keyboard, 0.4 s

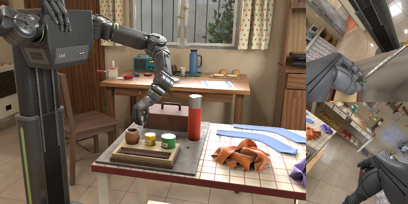R -268 21 835, 0 100 0, 88 0 -48, 81, tips 13 -10 103, 18 89 104, 3 90 105, -11 90 102, -24 88 86. L -52 426 1229, 0 100 1, 96 0 27, 12, tips 13 -25 105, 18 -49 106, 4 -49 105, -11 -42 102, -23 -44 92. Base. Camera 1305, 0 26 96, 100 0 0

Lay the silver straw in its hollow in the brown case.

L> d28 r32 s79 q22 x12 thumb 1 1 0 index 0 1 -1
